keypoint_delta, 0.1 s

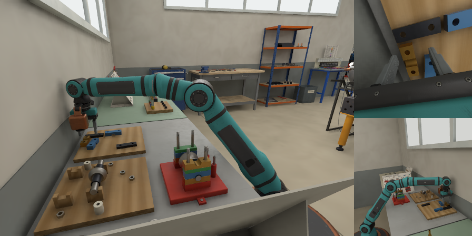R -450 369 831, 0 100 0, 97 0 23, 62. Base. Camera 1282, 0 34 94, 100 1 0

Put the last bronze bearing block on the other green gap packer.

R500517499 B500500500
